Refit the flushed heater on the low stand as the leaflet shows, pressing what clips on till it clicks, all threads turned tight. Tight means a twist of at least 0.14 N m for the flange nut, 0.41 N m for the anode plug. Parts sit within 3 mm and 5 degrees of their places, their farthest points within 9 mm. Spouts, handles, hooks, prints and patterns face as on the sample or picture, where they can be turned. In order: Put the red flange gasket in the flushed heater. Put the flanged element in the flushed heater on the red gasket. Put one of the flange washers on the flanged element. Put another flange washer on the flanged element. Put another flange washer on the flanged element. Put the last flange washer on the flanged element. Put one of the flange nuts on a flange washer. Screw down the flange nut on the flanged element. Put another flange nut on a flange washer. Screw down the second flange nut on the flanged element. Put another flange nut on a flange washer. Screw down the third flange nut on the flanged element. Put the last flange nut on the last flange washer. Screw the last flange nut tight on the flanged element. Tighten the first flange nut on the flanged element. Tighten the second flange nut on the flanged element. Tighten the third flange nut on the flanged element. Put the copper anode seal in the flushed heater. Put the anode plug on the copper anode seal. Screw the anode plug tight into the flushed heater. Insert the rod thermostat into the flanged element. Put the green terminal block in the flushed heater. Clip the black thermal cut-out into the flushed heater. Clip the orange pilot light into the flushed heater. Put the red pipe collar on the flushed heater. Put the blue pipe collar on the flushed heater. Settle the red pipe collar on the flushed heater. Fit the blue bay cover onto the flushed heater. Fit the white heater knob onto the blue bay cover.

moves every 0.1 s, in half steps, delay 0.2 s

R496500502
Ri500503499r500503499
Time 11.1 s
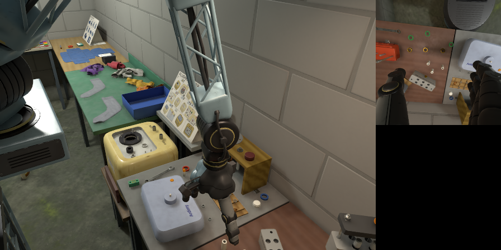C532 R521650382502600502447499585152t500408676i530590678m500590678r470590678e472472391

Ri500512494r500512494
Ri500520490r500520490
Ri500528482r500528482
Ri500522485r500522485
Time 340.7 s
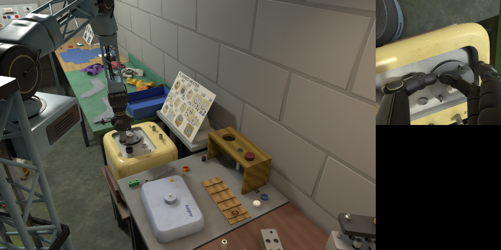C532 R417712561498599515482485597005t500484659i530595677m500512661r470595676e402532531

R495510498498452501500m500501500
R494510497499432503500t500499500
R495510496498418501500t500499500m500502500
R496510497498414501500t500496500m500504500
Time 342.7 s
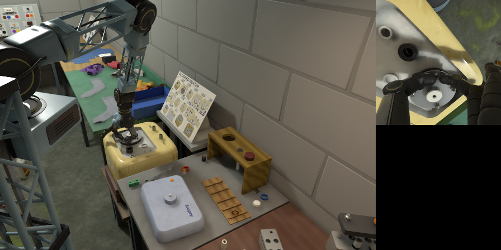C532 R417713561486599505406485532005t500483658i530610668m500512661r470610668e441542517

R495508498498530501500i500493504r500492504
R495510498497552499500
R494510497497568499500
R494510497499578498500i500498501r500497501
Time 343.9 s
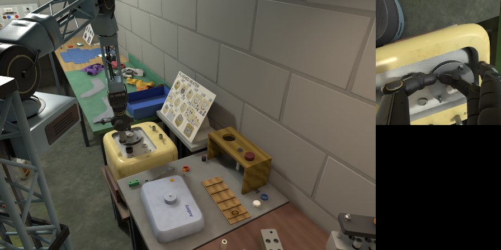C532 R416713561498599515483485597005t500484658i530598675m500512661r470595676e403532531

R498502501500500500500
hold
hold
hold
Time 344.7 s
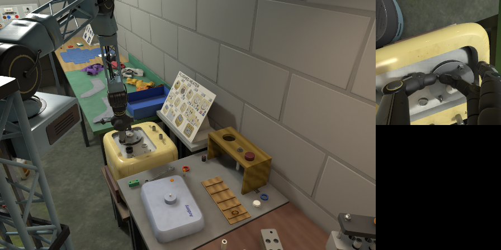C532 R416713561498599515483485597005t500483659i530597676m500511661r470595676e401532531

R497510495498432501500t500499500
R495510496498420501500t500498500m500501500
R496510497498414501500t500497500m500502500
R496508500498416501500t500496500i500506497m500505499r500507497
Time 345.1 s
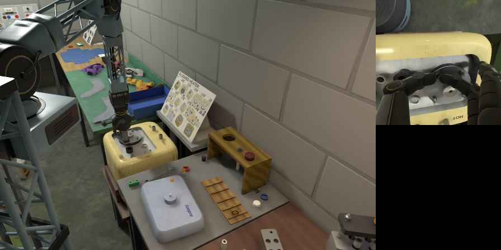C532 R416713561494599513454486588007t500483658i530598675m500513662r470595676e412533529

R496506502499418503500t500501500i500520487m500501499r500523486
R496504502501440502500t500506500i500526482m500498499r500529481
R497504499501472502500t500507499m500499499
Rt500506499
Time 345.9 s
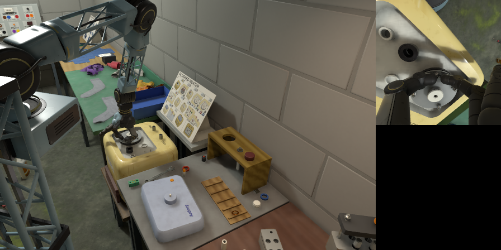C532 R417713561486599505407485534007t500484659i530624658m500515660r470624657e442541516

Rt500523483i500493505m500466473r500492506
Rt500524483i500494504r500492506
Rt500524482i500495504m500468476r500492506
Ri500498501r500492505
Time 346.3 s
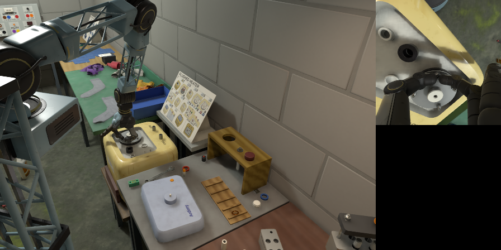C532 R417713561486599505407485534003t500484659i530615665m500511658r470618663e441541517

Rr500492505
Rr500492505
R493510499498512501500i500496502r500492505
R492510498498532501500i500494503r500492504
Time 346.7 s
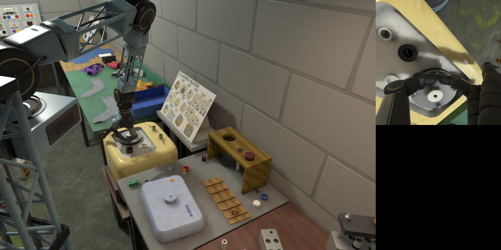C532 R417713561487599505407486534003t500485659i530608670m500511659r470608670e441541517

R492510498498554501500
R492512498497570499500i500494503
R494512497497578499500i500494503r500496502
R494512497499582498500
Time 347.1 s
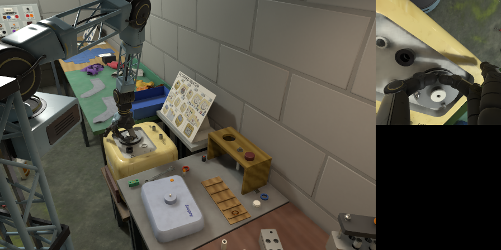C532 R417713561488599508416485553003t500485659i530603673m500511659r470598675e434538520

R495510498500564500500t500524481i500495502r500497501
R497510499500532500500
R497510499
hold
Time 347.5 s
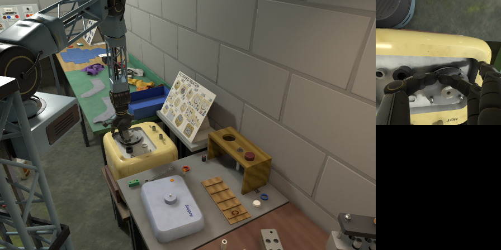C532 R416712561493599513454486588003t500485659i530597675m500511659r470595676e412533528

Rt500523482m500470477
R497512499498498501500t500512492m500484490
R497512499498496501500t500499500m500499500
R497512499498482501500m500500501
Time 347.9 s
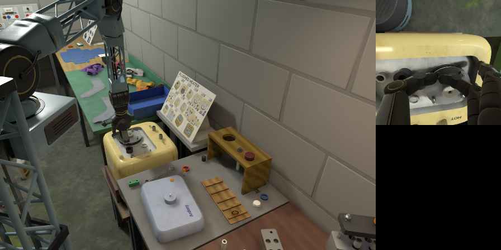C532 R416712561494599513457485589003t500485659i530595676m500511659r470594676e411533529

R497514499498462501500t500499500m500501500
R496514497498442501500t500499500m500502501
R496512497500428500500t500498500
R497508499501422502500t500495500m500505501
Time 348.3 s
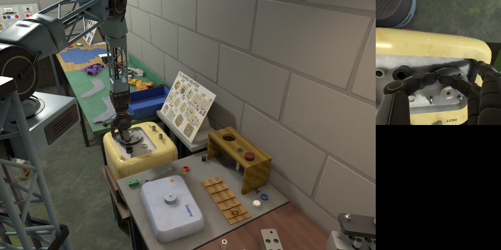C532 R416713561492599512445486582005t500483659i530595676m500511659r470594676e417534527

R498508501501420502500m500505501
R498508501500422500500t500495499m500506501e691570386
R494506501500426500500t500504498i500530481m500502502r500530481e677580382
R494504501500450500500t500508499m500497501
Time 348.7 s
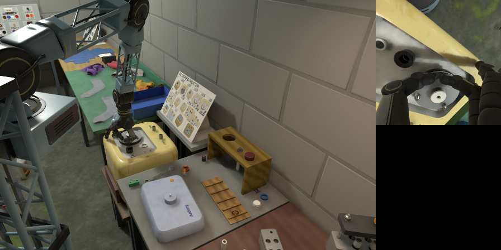C532 R417713561487599506411486543011t500480659i530595676m500514658r470594676e438540518

Rt500507500
Rt500505500m500495500
Rt500501500m500495500
Rt500504497i500499500m500493496r500499501
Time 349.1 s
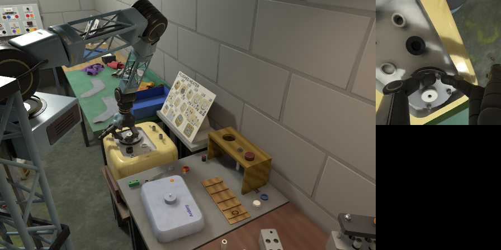C532 R417713561486599502401486508007t500484658i530622659m500514660r470622659e451548511

R493508499498500501500t500512492i500496503m500482488r500494505
Rt500520486i500493506m500471478r500493506
Rt500523483i500492506m500467473r500492506
Rt500524483i500492506m500466472r500492506
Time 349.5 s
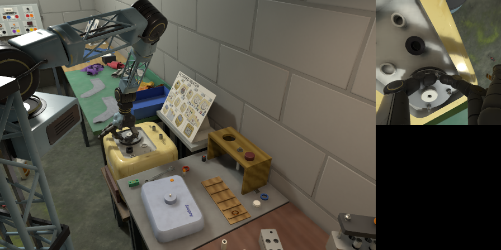C532 R417713561486599502401486508006t500484658i530622659m500512660r470622659e451549511

Ri500492506m500465472r500492506
Ri500492505r500492505
Ri500492505r500492505
R493506499500502500500i500492505r500492505
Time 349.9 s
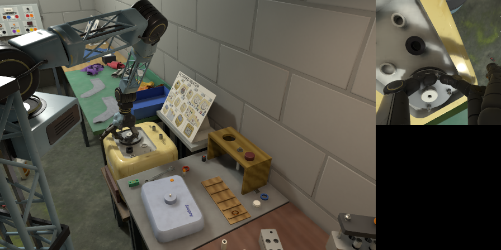C532 R417713561486599502401486508005t500484658i530613666m500513660r470613666e452549511

R493508499500520500500i500492505r500492505
R493508499498542501500i500492505r500492504
R492508498497560499500e524476478
R492510498497570499500e504464491
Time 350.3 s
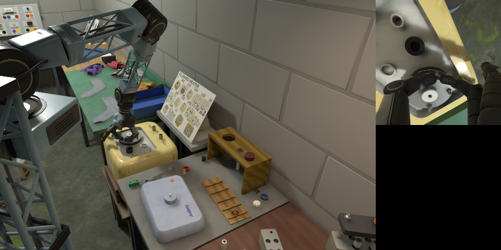C532 R417713561486599503402486513005t500484658i530604672m500512661r470603672e450548511

R494510497497574499500r500496501e493468499
R493510495497576499500e493474499
R493510495497578499500e491478500
R494510497499582498500e491484500
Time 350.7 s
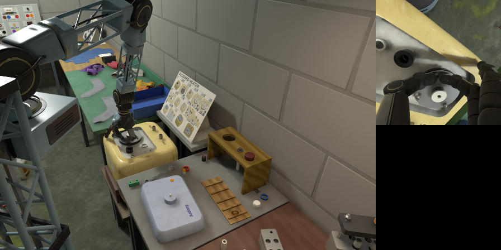C532 R417713561488599508419485556005t500484658i530598675m500513661r470597675e435538520

R495508498498582496500e499490498
R495508498499564498500
R496508497497534499500
hold
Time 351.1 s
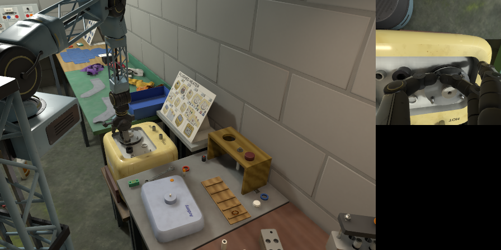C532 R417713561494599514460485590005t500484659i530598675m500512661r470594676e410533529

hold
R496510497500498500500t500522484m500468474
R495510496500492500500t500510494m500483490
R495510496498472501500t500499500m500499500
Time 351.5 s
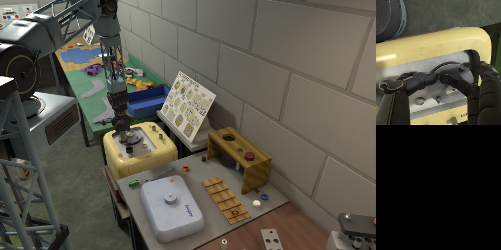C532 R417713561496599514474486595005t500485659i530598675m500513661r470594676e406533530

R493512495496454502500m500501500
R493512492498440501500t500499500
R495510496500432500500t500498500m500501500
R496508500500430500500t500497500i500502499m500502500r500502499
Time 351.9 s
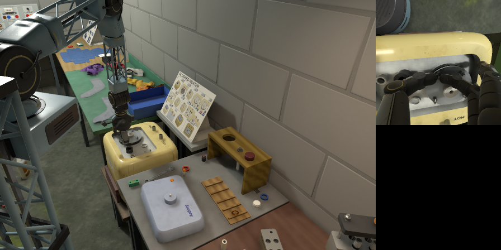C532 R416713561494599512457486589006t500484658i530598675m500513661r470594676e413534528

R498504501501432502500t500495500m500504500
R498504501501432502500
R496506500501432502500i500505497m500502500r500506497e680574383
R493506499500444500500t500505499i500525482m500495499r500529482e659576387
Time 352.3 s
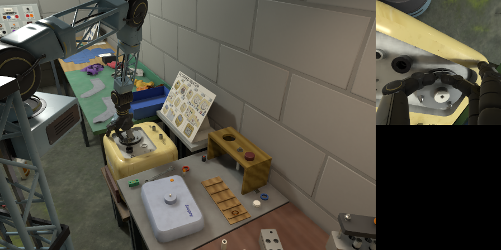C532 R416713561489599508420486559011t500481659i530599675m500516661r470595675e436539519

R497506499500470500500t500507499m500494499r500528482
Rm500494499
Rt500504500m500498500
Rt500500499m500497498
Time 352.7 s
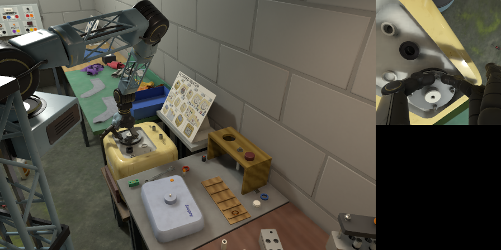C532 R417713561487599504404486525009t500482658i530618663m500514660r470619662e453549509

Rt500508495i500496503m500487492r500501499
Rt500515489i500493506m500475482r500498501
Rt500522484i500492506m500466473r500495504
Ri500492506r500494505
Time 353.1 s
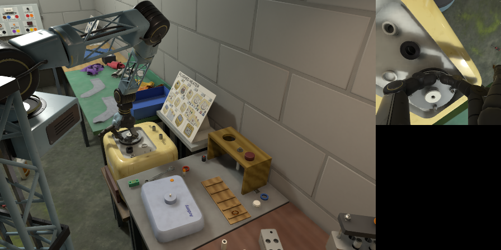C532 R417713561486599504404486524006t500484658i530624658m500513660r470620661e453550509

Rt500523484i500492506m500465473r500495503
R496506500498500501500i500492505m500465472r500496502
Ri500492505r500497502
R496506500t500523483i500492505r500492505
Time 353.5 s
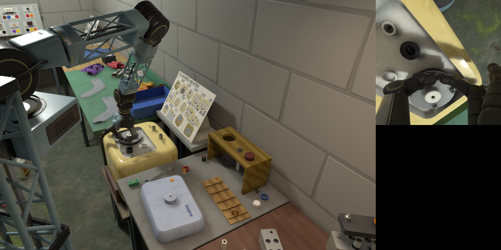C532 R417713561486599504404486525005t500484658i530614665m500512660r470612668e453549509

Ri500492505r500492505
R494506501500510500500i500492504r500495503
R494506501500530500500i500492504r500497501
R495508498499546498500i500493504r500498501
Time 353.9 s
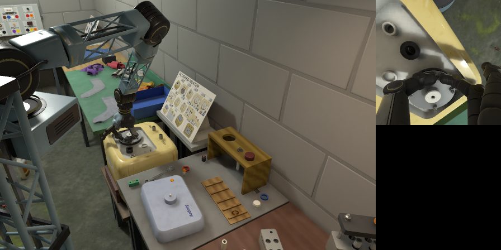C532 R417713561486599504404486525005t500484658i530604671m500512661r470604672e454550509

R495508498497556499500
R494508497497560499500r500496502e533488473
R494510497497560499500e535484472
R493510495497556499500e527484478
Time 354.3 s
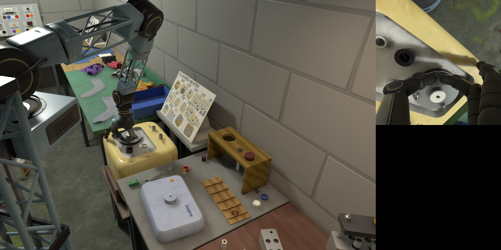C532 R417713561488599508415486551005t500484658i530596676m500512661r470601674e446544514

R493510495497554499500e517482486
R493512492497552499500r500498501e507480492
R492512490497548499500e498482496
R493512488497546499500e493484499
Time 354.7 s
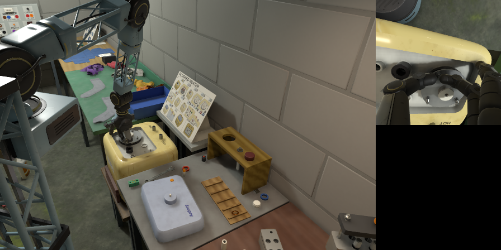C532 R417713561491599511443486581005t500484658i530595676m500512661r470598675e432538521

R494512489498546496500e500494500
R495512491498538496500e533498489
R495510491499524498500e566498479
Re594498471
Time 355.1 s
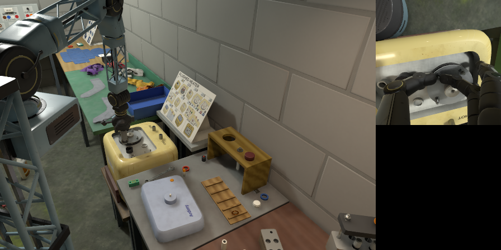C532 R416713561495599513472486595005t500484658i530595676m500512661r470596676e409533529

hold
hold
hold
R496510493498498501500t500515491m500476485
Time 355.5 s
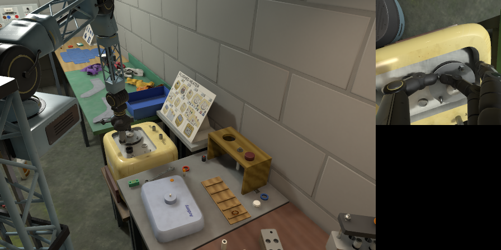C532 R416713561497599514483486597005t500484658i530595676m500512661r470596676e402533531

R496510493498492501500t500503499m500495498
R495510491498472501500t500499500m500500501
R495512491500452500500m500501500e708516426
R497510495500444500500t500498500m500501500e720526415
